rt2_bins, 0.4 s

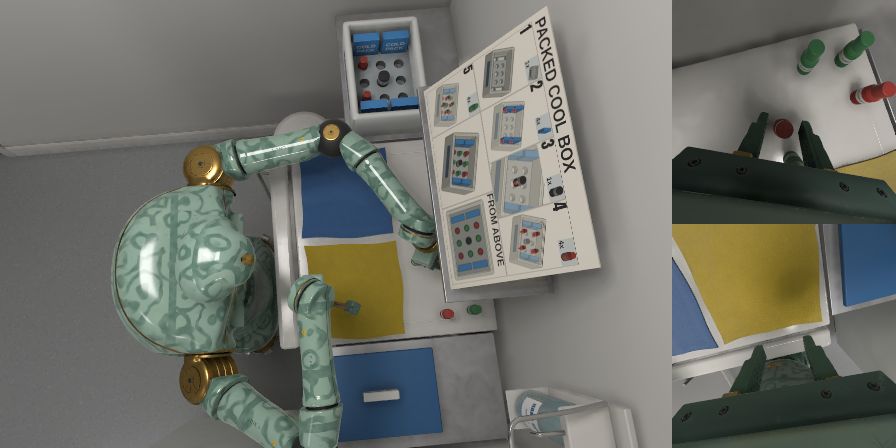R 377 -89 152, 0 0 -100, 0 -100 0, 50. L 703 16 57, 41 -22 -88, -47 -88 0, 41. Base. Camera 423 -138 1277, 1 21 -98, 100 -5 0

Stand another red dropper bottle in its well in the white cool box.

0 128 128 128 128 128 128 139 128 128 128 128 128 129 255 128 128 128
